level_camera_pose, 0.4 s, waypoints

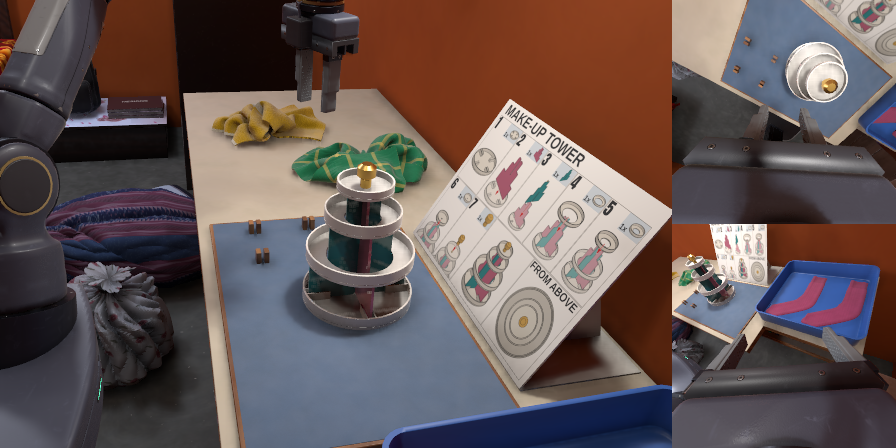R -18 326 163, 57 52 63, 69 11 -72, 110. L -13 284 862, -1 100 0, 64 1 -76, 44. Camera 600, 3 49 87, 100 -5 0
R496581291557552563569511428110 L497571466499600500564501424044

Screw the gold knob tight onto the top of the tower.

done
